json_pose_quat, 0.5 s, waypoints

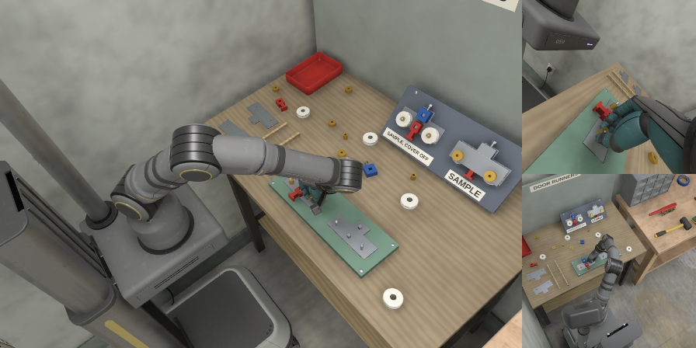R 400 -166 41, -2 4 -100, -1 100 4, 4, tips 13 29 104, 17 47 105, 4 45 104. Base. Camera 70 -662 891, 25 59 -77, 80 -57 -17
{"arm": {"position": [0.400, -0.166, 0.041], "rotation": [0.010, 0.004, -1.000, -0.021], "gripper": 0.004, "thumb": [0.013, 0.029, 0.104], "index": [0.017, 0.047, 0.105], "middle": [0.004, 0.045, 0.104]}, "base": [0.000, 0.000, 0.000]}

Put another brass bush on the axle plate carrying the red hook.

{"arm": {"position": [0.400, -0.166, 0.029], "gripper": 0.000, "thumb": [0.015, 0.040, 0.101], "index": [0.018, 0.038, 0.101], "middle": [0.004, 0.043, 0.103]}}
